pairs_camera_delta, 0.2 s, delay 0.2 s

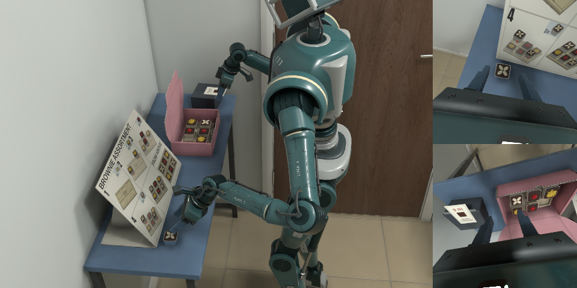R 12 -206 2057, -34 70 63, -12 63 -77, 52. L -128 246 1591, -59 59 55, 10 -62 78, 63. Base. Camera 1273, -6 -78 -62

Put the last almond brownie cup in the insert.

R: position x=+0 y=+0 z=+0 | L: position x=-2 y=+6 z=+5 | base forward=+0 left=+0 turn_left=+0.0
